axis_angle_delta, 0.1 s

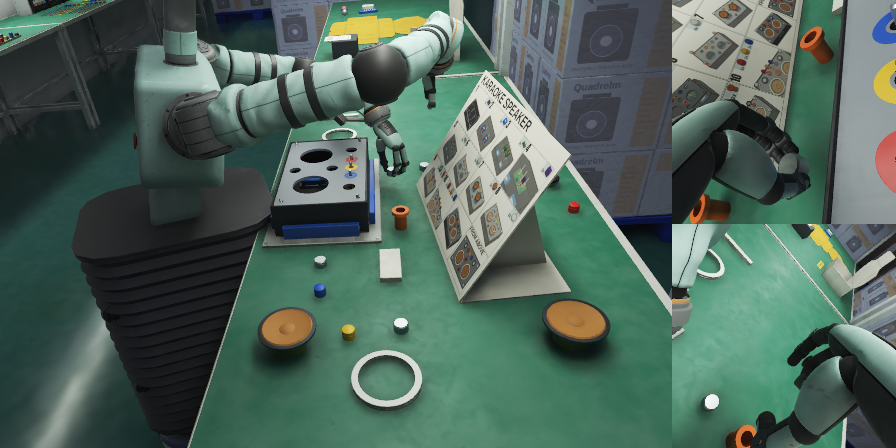R 599 -64 181, 0 1 -100, 35 94 1, 35, tips 12 7 93, 13 72 94, 5 37 62. L 489 -94 49, 0 0 -100, -39 92 0, 17, tips 13 -23 104, 18 -53 105, 4 -54 105. Base. Camera 94 -1105 612, 20 82 -54, 95 -29 -9

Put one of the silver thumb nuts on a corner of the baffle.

right position: 0.0 0.0 0.0; rotation: -1.00 -0.09 0.02 0.1; thumb: 0.0 0.0 0.0; index: 0.0 0.0 0.0; middle: 0.0 0.0 0.0
left position: -0.8 3.3 3.6; rotation: -0.02 0.06 1.00 9.0; gripper: 0.3; thumb: 0.1 -1.3 -0.3; index: -0.1 0.8 -0.3; middle: 0.0 0.5 -0.2
base: 0.0 0.0 0.0
